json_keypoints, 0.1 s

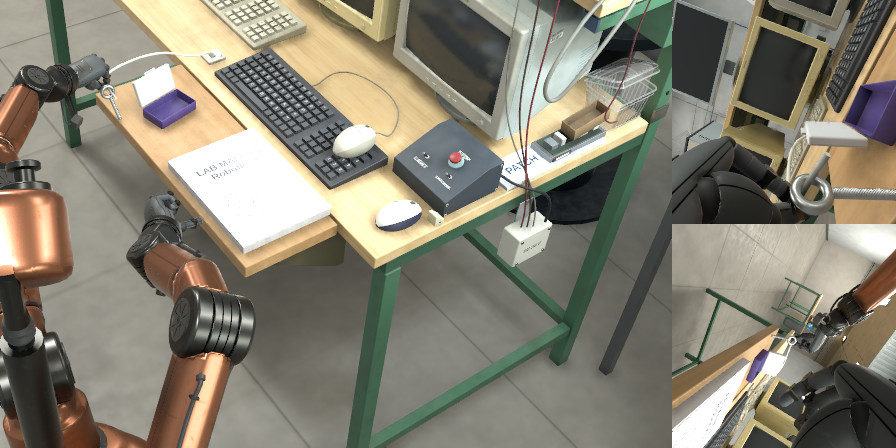R 397 343 107, 88 24 -42, -24 97 5, 35, tips 13 6 105, 13 72 105, 5 37 62, -8 34 55. L 466 784 73, 46 38 -80, -85 -7 -52, 0, tips 12 -34 105, 14 -42 105, 5 -38 53, -8 -36 47. Camera -230 -808 1399, 46 54 -71, 80 -59 8
{"right": {"points": [291.5, 314.1, 157.1, 403.5, 316.0, 105.8, 390.1, 369.6, 108.3], "thumb": [12.5, 6.4, 104.9], "index": [12.7, 71.9, 105.5], "middle": [5.5, 36.6, 62.3], "ring": [-8.4, 33.8, 55.4]}, "left": {"points": [411.3, 739.1, 169.8, 457.9, 783.6, 68.1, 474.9, 785.1, 78.5], "thumb": [12.3, -33.8, 104.7], "index": [14.1, -42.3, 105.3], "middle": [5.4, -37.7, 52.8], "ring": [-8.3, -36.0, 46.9]}}

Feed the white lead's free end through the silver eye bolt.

{"right": {"points": [291.4, 314.0, 157.1, 403.4, 315.9, 105.9, 390.0, 369.4, 108.4], "thumb": [12.6, 6.2, 104.9], "index": [12.8, 72.1, 105.5], "middle": [4.7, 36.6, 62.8], "ring": [-8.4, 34.1, 54.8]}, "left": {"points": [416.9, 731.5, 180.3, 460.6, 775.9, 77.3, 477.7, 778.1, 87.4], "thumb": [14.5, -49.7, 98.6], "index": [17.2, -26.5, 98.3], "middle": [5.4, -37.5, 53.0], "ring": [-8.2, -35.2, 47.6]}}
